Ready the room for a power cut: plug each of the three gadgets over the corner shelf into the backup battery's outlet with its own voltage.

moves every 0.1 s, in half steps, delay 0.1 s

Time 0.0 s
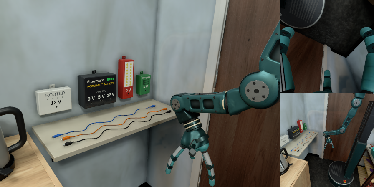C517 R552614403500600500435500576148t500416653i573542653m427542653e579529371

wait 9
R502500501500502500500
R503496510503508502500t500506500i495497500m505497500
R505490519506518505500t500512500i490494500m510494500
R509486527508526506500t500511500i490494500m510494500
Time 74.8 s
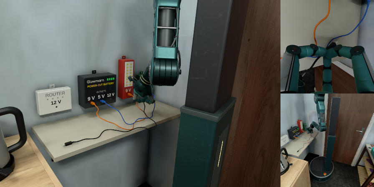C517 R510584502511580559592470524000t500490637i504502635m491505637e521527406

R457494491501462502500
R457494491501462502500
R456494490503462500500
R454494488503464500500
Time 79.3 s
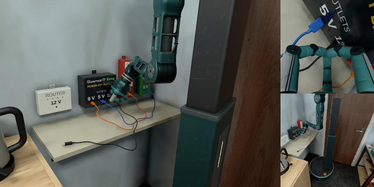C517 R469586503459579546539470587000t500490637i504502634m491505637e521531431

R490500516
R493498511
R498498507
R500500503
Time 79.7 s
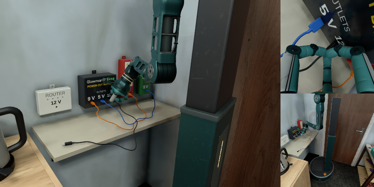C517 R469586503459579546540470587000t500490637i504502635m491505637e521531430

R503500497500500500500
R503500497i480489479
Rt500518485i482489481m523487478
Rt500517486i483490483m521488480
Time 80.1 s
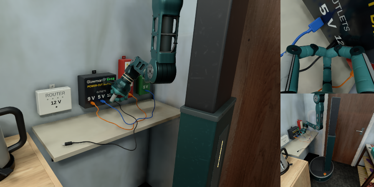C517 R469586503459578547540469587000t500491638i504502635m491505637e522531429

hold
Rt500518485i482490482m522487478
Rt500511489i489494488m516491485
Rt500499495i503502497m502499494
Rt500490500i513507501m492505499
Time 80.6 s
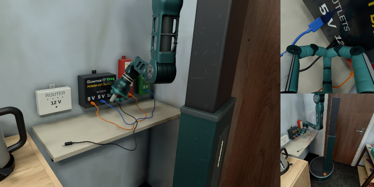C517 R469586503459578547540469586000t500490637i504502635m491505637e522531429

Rt500488501i514508502m491505500
Rt500488502m490506502
Rt500496500m495503501
Rm498501500
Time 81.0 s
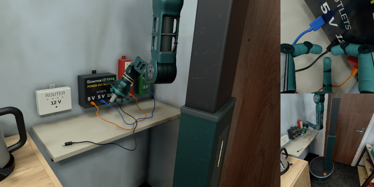C517 R470586503459579546540469587024t500478637i516509635m482510636e522531429

R498500501i503502501
hold
R500498500i504502502
R506486492
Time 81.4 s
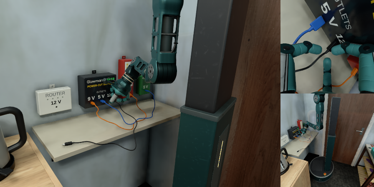C517 R470586503459578547540469587025t500479637i516509635m482511636e522531429

R512476480500496500500i504502502
R509470457502488499500i501501501
R499468439505478496500i499499500
R486476432506470495500i498499499
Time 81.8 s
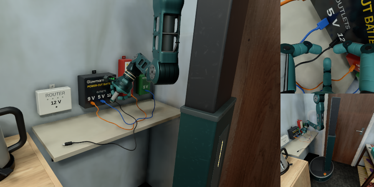C517 R471580496457578545534468588027t500479637i520511637m482511636e523531425

R475490435506466495500
R470500434503466495500
R467504434503466495500
R467510431502464496500
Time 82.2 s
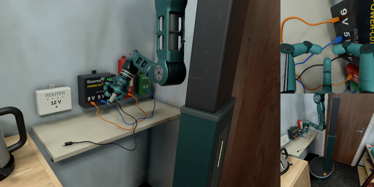C517 R465578481450578537510463593026t500479637i518510636m482511636e527530419

R467514429502464496500
R468516426502464496500
R469518427502464496500
R470520429499464496500
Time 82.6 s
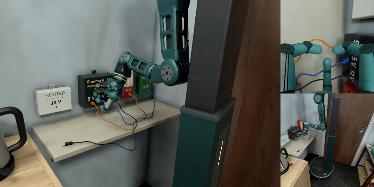C517 R458582465444580524484462591026t500479637i518510636m482511636e532529419

R472520428499464496500
R476520427499464496500
R477520428499464496500
R477518431498464494500
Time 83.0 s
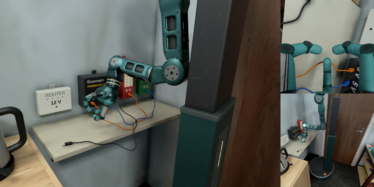C517 R453586449443582509459462583026t500479637i518510636m482511636e535529423

R475516435495464494500
R472514440492466491500
R469514443491466489500
R464520447493468488500
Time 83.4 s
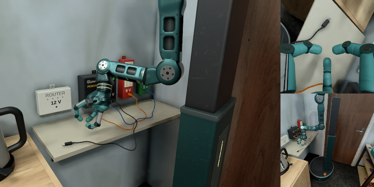C517 R447590434448585492437468571026t500479637i518510636m482511636e529530429

R465530454493470488500
R474540475494480492500
R485544494496492495500
R495528504499498498500
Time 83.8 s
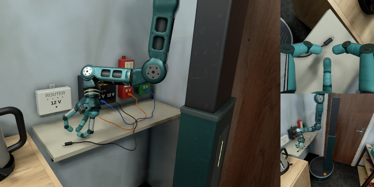C517 R441597426457588479423476559026t500479637i518510636m482511636e516531434

R500508503
hold
R500500500
R500502500
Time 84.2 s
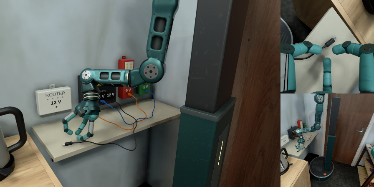C517 R440599427457588479423476559026t500479637i518510636m482511636e514531434

R496512498500502500500
R490524498500504500500
R489528496502504499500
R488528495
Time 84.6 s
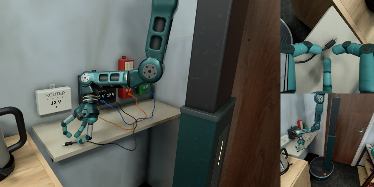C517 R439603426457588480424476560026t500479637i518510636m482511636e513531434

R489524496
R492518496
R496508498
Rt500500501m500500501
